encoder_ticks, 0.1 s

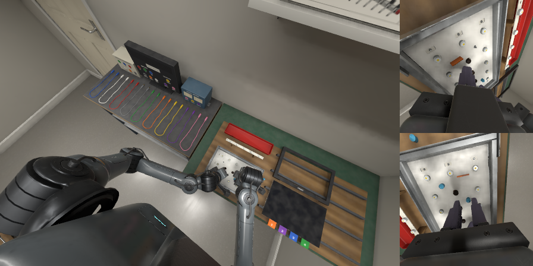R joints -8 6 -26 109 11 -100 -80, 352 -123 88, 0 0 -100, -100 -10 0, 25. L joints 11 21 -77 104 26 -63 118, 341 -42 69, 51 -25 -82, 74 -36 57, 0. Torso joints 611. Base. Camera 206 32 869, 30 21 -93, 58 -82 0
1963,2118,1755,3292,2174,909,1137,25,2173,2289,1177,3236,2345,1336,3393,0,611,0,0,2048

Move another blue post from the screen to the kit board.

1956,2114,1749,3270,2174,934,1142,25,2173,2289,1177,3236,2345,1336,3393,0,611,0,0,2048
